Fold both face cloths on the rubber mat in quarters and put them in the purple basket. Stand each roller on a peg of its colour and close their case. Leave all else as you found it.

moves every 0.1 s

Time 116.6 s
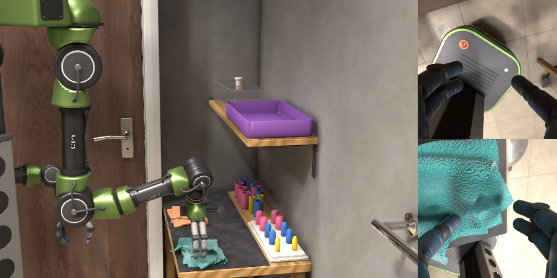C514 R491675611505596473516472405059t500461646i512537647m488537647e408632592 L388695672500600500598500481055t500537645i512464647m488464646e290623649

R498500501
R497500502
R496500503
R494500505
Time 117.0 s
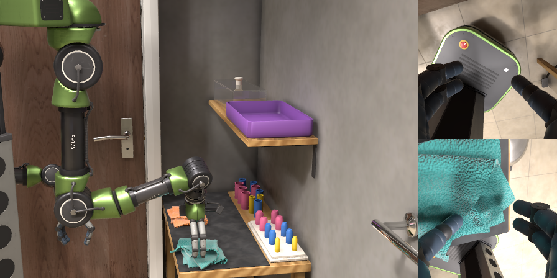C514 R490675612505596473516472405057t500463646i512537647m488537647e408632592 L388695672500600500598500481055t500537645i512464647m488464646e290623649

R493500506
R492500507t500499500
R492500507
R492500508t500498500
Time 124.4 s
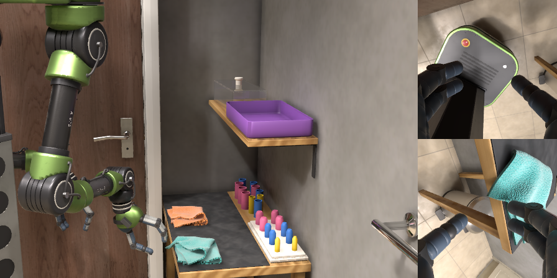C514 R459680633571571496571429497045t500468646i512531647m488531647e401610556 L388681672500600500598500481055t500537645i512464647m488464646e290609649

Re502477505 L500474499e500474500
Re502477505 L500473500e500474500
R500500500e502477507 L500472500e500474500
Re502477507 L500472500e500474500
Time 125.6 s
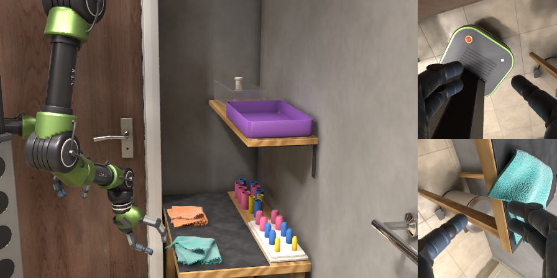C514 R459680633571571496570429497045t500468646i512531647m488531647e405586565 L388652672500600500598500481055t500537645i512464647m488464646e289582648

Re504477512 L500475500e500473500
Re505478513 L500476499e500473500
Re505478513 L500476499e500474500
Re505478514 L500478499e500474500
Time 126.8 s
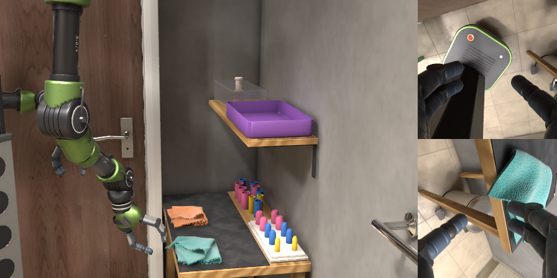C514 R459680633571571496571429497045t500468646i512531647m488531647e409569576 L388633672500600500598500481055t500537645i512464647m488464646e290562649

L500496499
L499498500
hold
hold
hold
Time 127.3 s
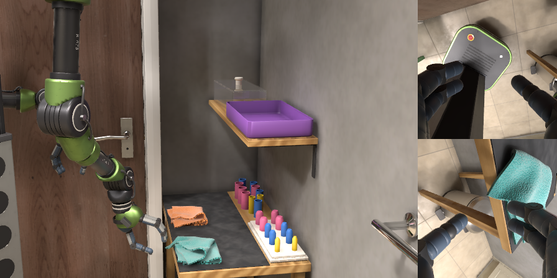C514 R459680633571571496571429497045t500468646i512531647m488531647e409568577 L387632672500600500598500481055t500537645i512464647m488464646e290561649

R501500500500499499500
R503501502t500499500
R506503504500498498500
R509504506500497497500i500501500m500501500
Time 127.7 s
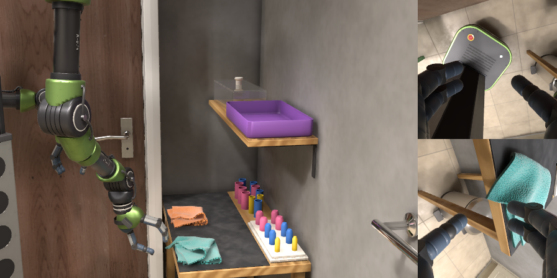C514 R460680634572570498570428498046t500468646i512531647m488531647e409568578 L387632672500600500598500481055t500537645i512464647m488464646e290561649

R511504506500496496500
R512504506500496495500
R513503507500495496500
R513502506500496497500
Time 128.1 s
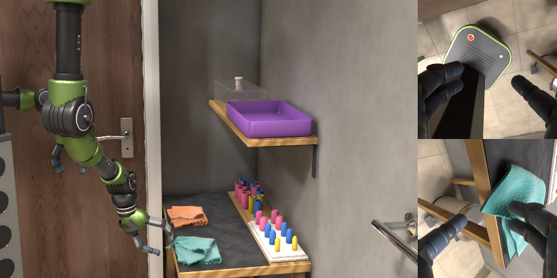C514 R464682637575566501566425502047t500467646i512532647m488532646e411569581 L387632672500600500598500481055t500537645i512464647m488464646e290561649

R513501505500496498500
R513500505500496498500
R512500504500496499500
R511499503500497499500
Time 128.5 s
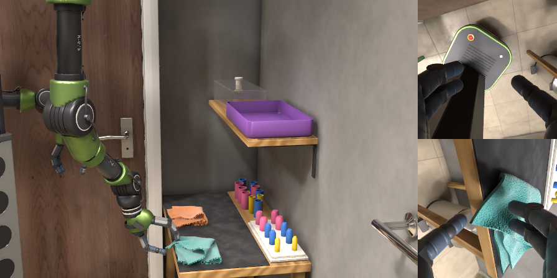C514 R469682638576565505564424505047t500467646i512532647m488532646e411569584 L387632672500600500598500481055t500537645i512464647m488464646e290561649

R509496502500497499500
R507494502
R505493501
R503494500500499500500t500501500i500499500
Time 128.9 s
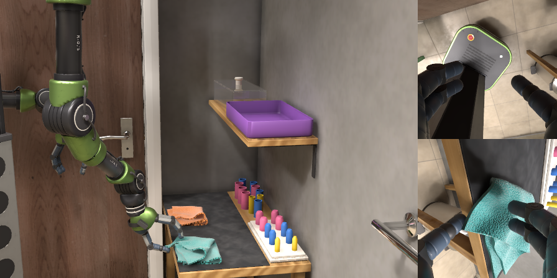C514 R471680639577564506564423506047t500467646i512532647m488532646e410569584 L387632672500600500598500481055t500537645i512464647m488464646e290561649

R501495500t500505499i500497500m500497500
R499496499t500503500
R498496499t500504499i500497499
R498496499t500507498i500494499m500494499
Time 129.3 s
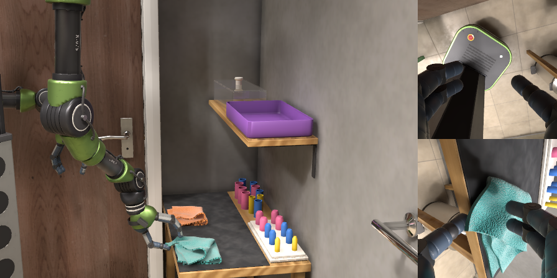C514 R471679639576564507564423506040t500472645i512528646m488529646e410569583 L387632672500600500598500481055t500537645i512464647m488464646e290561649

R499496500t500501500i500499500m500499500
R499496500t500504499i500496499m500497499
R499496500t500500501i500498500m500498500
R499496500t500502500
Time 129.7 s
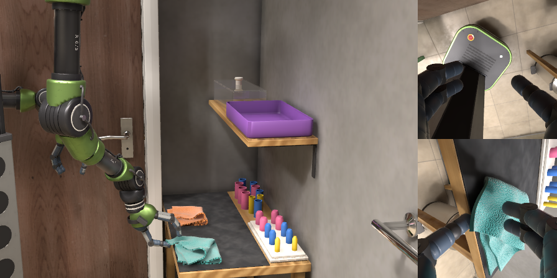C514 R471678639576564507564423506033t500475645i512525646m488526646e409569582 L387632672500600500598500481055t500537645i512464647m488464646e290561649

R500497500t500507498i500495499m500494499
Rt500501500i500499500m500500501
Rt500505499i500496499m500496499
Rt500498502i500500501m500499501
Rt500501500i500499500m500498500
Rt500500501i500499501m500499501
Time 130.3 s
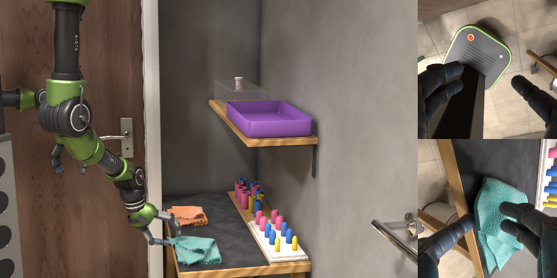C514 R471677639576564507564423506025t500479645i512521646m488522646e409569581 L387632672500600500598500481055t500537645i512464647m488464646e290561649

Rt500502500i500499500m500499500
Rt500506498i500496499m500495499
Rt500501500i500499500m500499500
Rt500504499i500496499m500496499
Rt500498501i500501501m500501500
Rt500503499i500498499m500497499
Rt500498501i500500501m500500501
Rt500502500i500498500m500498500
Rt500507498i500495499m500495499
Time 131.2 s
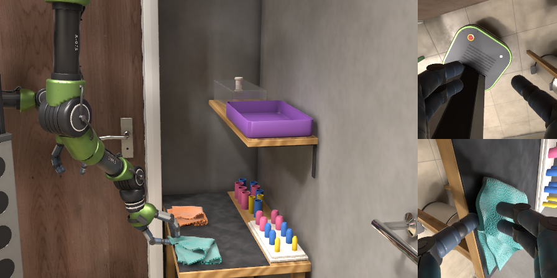C514 R471677639576564507564423506017t500483644i512518646m488517646e409569581 L387632672500600500598500481055t500537645i512464647m488464646e290561649

Rt500501501i500498501m500498501
Rt500499500i500499500m500499500
R499500499t500503499i500497499m500497499
R499501499t500500501i500499500m500499500
R498502499t500504499i500497499m500497499
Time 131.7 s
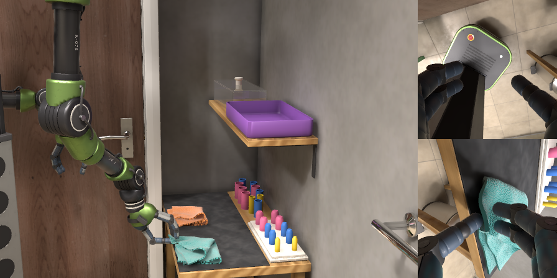C514 R471677639576564507564423506010t500487644i512514645m488514645e409569581 L387632672500600500598500481055t500537645i512464647m488464646e290561649

Rt500497501i500502501m500502501
R498501500t500502500i500498500m500498500
R498501500t500500501i500499501m500499501
R498502500t500502501i500497501m500497501
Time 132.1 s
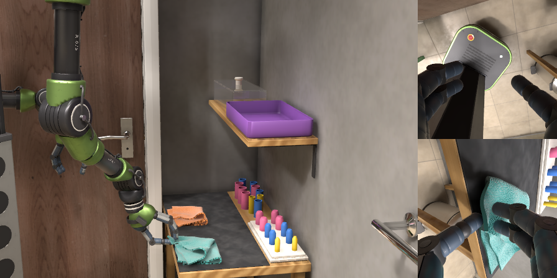C514 R470678639576564507564423506009t500487645i512513646m488513646e409569581 L387632672500600500598500481055t500537645i512464647m488464646e290561649

Rt500503501i500497501m500496501
Ri500495500m500495500
Rt500504500i500495500m500494500
Rt500505500i500494500m500494500
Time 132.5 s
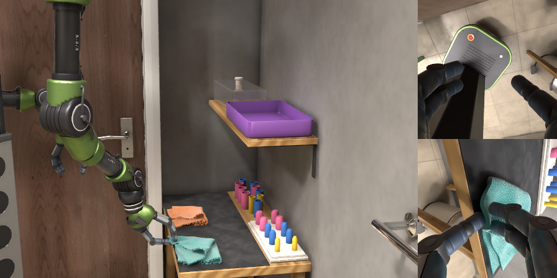C514 R470678639576564507564423506001t500490645i512509647m488508647e409569581 L387632672500600500598500481055t500537645i512464647m488464646e290561649

Rt500505500i500495500m500495500
Rt500505500i500494500m500494500
Ri500493499m500493499
Rt500506497i500494497m500494497
Rt500513494i500490495m500489495
Rt500518491i500486493m500485493
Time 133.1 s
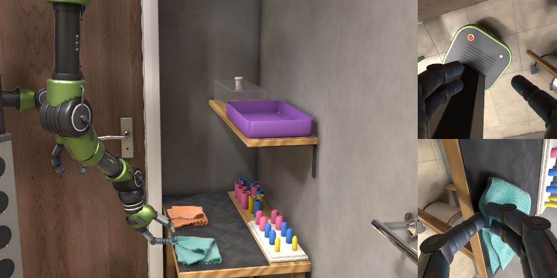C514 R470678639576564507564423506000t500493646i512505647m488505648e409569581 L387632672500600500598500481055t500537645i512464647m488464646e290561649

Rt500518491m500485493
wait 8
R500499499
R500497499
R501494499500500501500
R502491500500499501500
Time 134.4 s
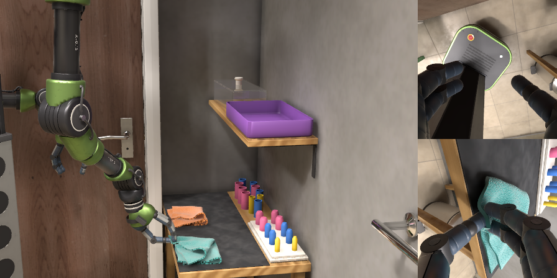C514 R470677639576565507564424506000t500493646i512505647m488505648e409569581 L387632672500600500598500481055t500537645i512464647m488464646e290561649

R504488499500498501500
R505486499500498501500
R507485498500497501500
R508485498500497501500
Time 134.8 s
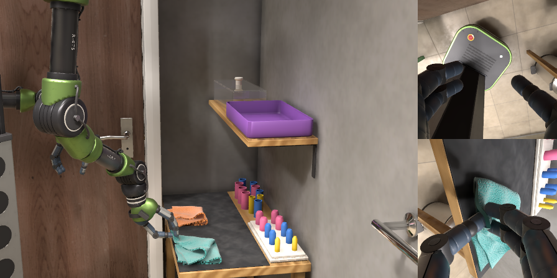C514 R472672638575566509565425508000t500493646i512505647m488505648e406568578 L387632672500600500598500481055t500537645i512464647m488464646e290561649

R508487497500496502500
R509488498500496502500
R511490496500495502500
R512491494500495501500
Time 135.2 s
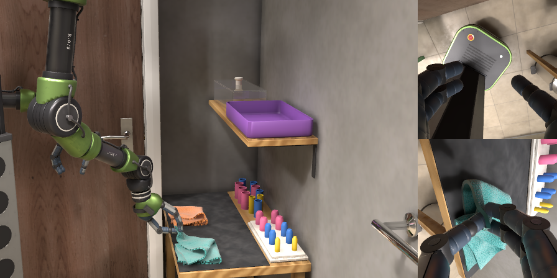C514 R475669638573568513566426512000t500493646i512505647m488505648e403568577 L387632672500600500598500481055t500537645i512464647m488464646e290561649

R514492492499494501500
R516492490499493501500
R518492488499493502500
R519493486499492502500
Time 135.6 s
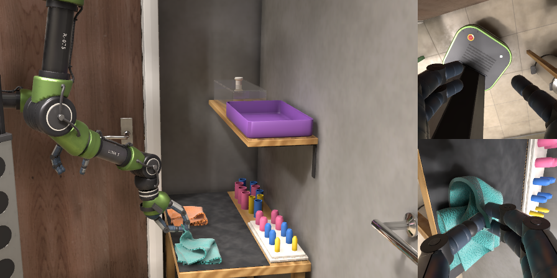C514 R481666634570569518567428518000t500493646i512505647m488505648e400568579 L387632672500600500598500481055t500537645i512464647m488464646e290561649

R520494485499492501500
R520495484500491501500
R519496485500492501500
R517497487500493501500
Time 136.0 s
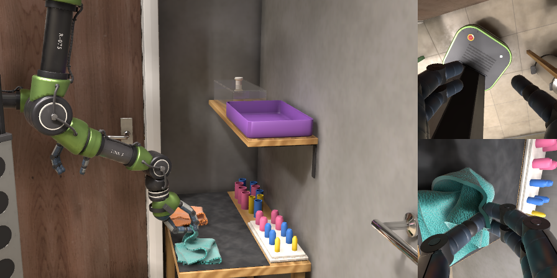C514 R487664629566570525566429525000t500493646i512505647m488505648e398568583 L387632672500600500598500481055t500537645i512464647m488464646e290561649

R512498491499495500500
R508499494499497500500
R504500496
hold
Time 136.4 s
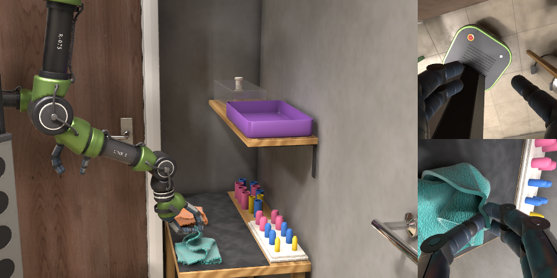C514 R490664627565571527565429528000t500493646i512505647m488505648e398568585 L387632672500600500598500481055t500537645i512464647m488464646e290561649

hold
hold
R497499501
R494499502
R489500504500502500500
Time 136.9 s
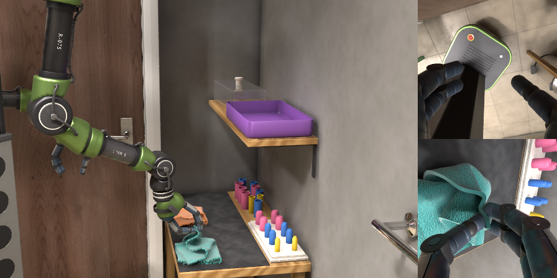C514 R489664628565571527565429528000t500493646i512505647m488505648e398568585 L387632672500600500598500481055t500537645i512464647m488464646e290561649

R484501506500503500500
R479501507500504500500
R476502508501505499500
R476503508501506499500
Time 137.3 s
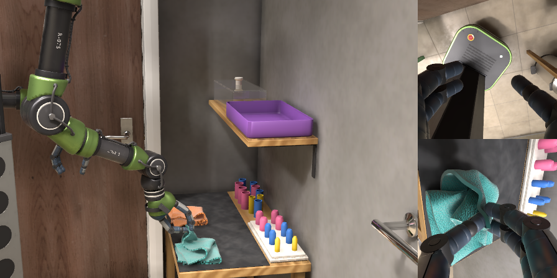C514 R482665630567570524566429524000t500493646i512505647m488505648e396567581 L387632672500600500598500481055t500537645i512464647m488464646e290561649

R477504508501506499500
R479504506501505500500
R481505504500505500500
R483507502500505499500
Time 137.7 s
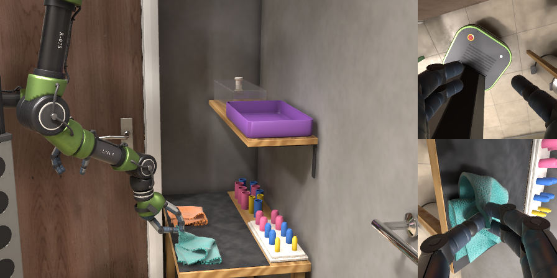C514 R475666632569570519567428519000t500493646i512505647m488505648e397566576 L387632672500600500598500481055t500537645i512464647m488464646e290561649

R486510501500505499500
R487514500501504499500
R489517500501504499500
R491518499
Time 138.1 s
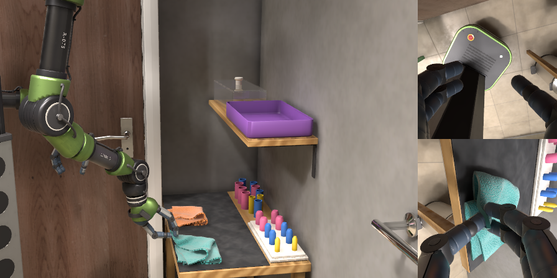C514 R471671632571568516567427515000t500493646i512505647m488505648e399567574 L387632672500600500598500481055t500537645i512464647m488464646e290561649

R493517499500503500500
R496513500
R498509500
R499505500
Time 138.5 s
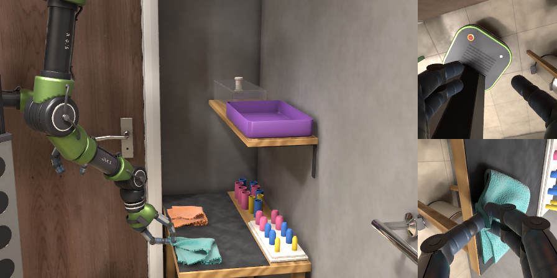C514 R470676632571568514567427514000t500493646i512505647m488505648e402567576 L387632672500600500598500481055t500537645i512464647m488464646e290561649

hold
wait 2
R500500499
R500500497500499500500
R501501495500496500500
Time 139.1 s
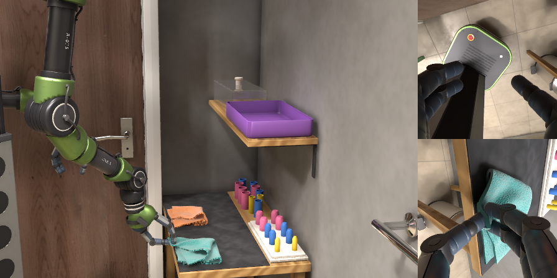C514 R470676632571569514567427514000t500493646i512505647m488505648e402567576 L387632672500600500598500481055t500537645i512464647m488464646e290561649

R501501492500494500500
R503501489501492500500
R503501487501490500500
R504501486500489499500
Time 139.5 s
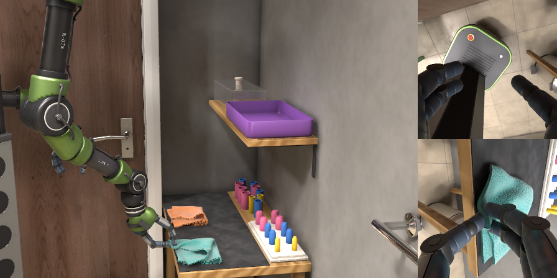C514 R470676629570569521566427520000t500493646i512505647m488505648e398567576 L387632672500600500598500481055t500537645i512464647m488464646e290561649

R504501486500489499500
R505501486500489499500
R505500485500489500500
R506500485500489500500
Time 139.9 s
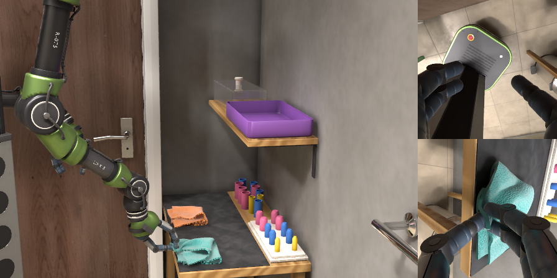C514 R472677624567568531562427528000t500493646i512505647m488505648e393566579 L387632672500600500598500481055t500537645i512464647m488464646e290561649

R507500485500489500500
R508500486499489500500
R509500486499489500500
R509500488500491500500
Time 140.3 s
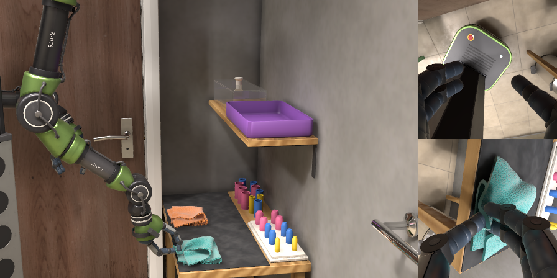C514 R474677619562568539558427536000t500493646i512505647m488505648e390566586 L387632672500600500598500481055t500537645i512464647m488464646e290561649

R508500489500492500500
R506500492500494500500
R504499494
R502499497500498500500
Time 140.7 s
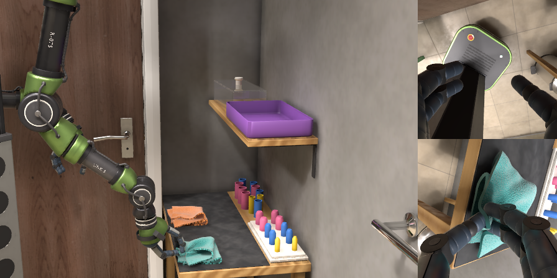C514 R476677617558568544555427541000t500493646i512505647m488505648e391567590 L387632672500600500598500481055t500537645i512464647m488464646e290561649

hold
hold
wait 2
R500501501
R499502502500502499500
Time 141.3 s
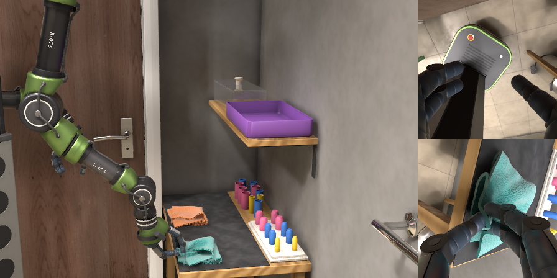C514 R477677616558568544554427541000t500493646i512505647m488505648e392567590 L387632672500600500598500481055t500537645i512464647m488464646e290561649

R499502504
R498502506500503500500
R497501508500504500500
R497501509500505500500
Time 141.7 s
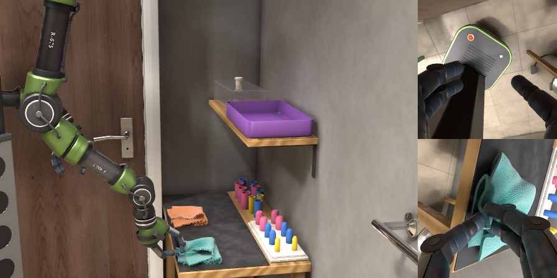C514 R476677618560568542555427539000t500493646i512505647m488505648e392567588 L387632672500600500598500481055t500537645i512464647m488464646e290561649

R496500509500505500500
R496500509500506500500
R496500509500506500500
R496500509500506500500
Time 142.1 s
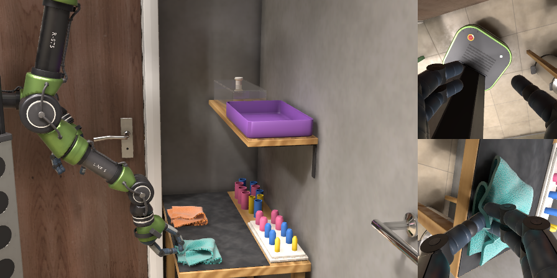C514 R475677621563568538558427535000t500493646i512505647m488505648e392567585 L387632672500600500598500481055t500537645i512464647m488464646e290561649

R496500510500506501500
R496500510500506501500
R496499510500507500500
R496499509500506500500
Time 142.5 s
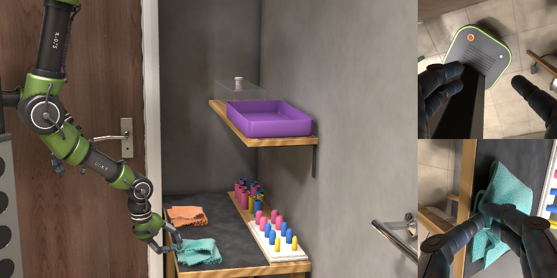C514 R474677625565568533561427531000t500493646i512505647m488505648e394567581 L387632672500600500598500481055t500537645i512464647m488464646e290561649

R496499508500505500500
R497500506500504500500
R498500504
R499500502
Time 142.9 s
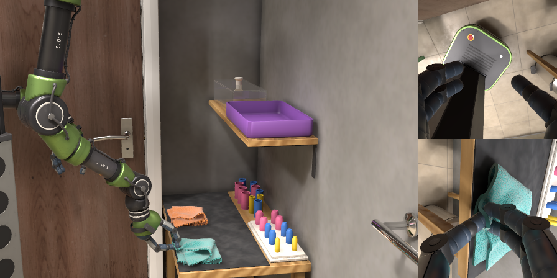C514 R473677627567568529562427528000t500493646i512505647m488505648e396567579 L387632672500600500598500481055t500537645i512464647m488464646e290561649

R500500501501501500500
hold
hold
R500500500500500500500
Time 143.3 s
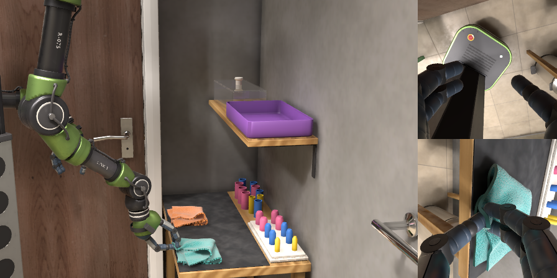C514 R473677627567568529563427527000t500493646i512505647m488505648e396567579 L387632672500600500598500481055t500537645i512464647m488464646e290561649

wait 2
R499500501
R499500503500501500500
R498500505500502500500
R498499507500503500500
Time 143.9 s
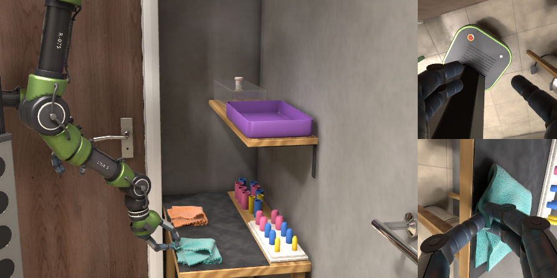C514 R472677628568568528563427526000t500493646i512505647m488505648e397567579 L387632672500600500598500481055t500537645i512464647m488464646e290561649

R497499508500503500500
R497499506500503500500
R498499504
R498497501
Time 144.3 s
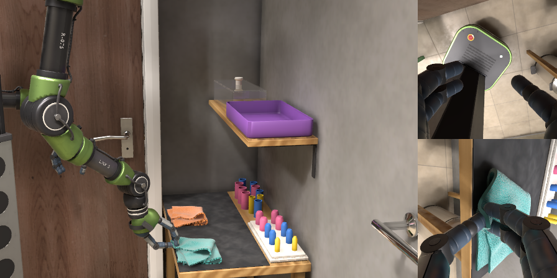C514 R472677630569568525564427524000t500493646i512505647m488505648e398567578 L387632672500600500598500481055t500537645i512464647m488464646e290561649

R498493500
R498491498
R499491498
R501494495500499500500
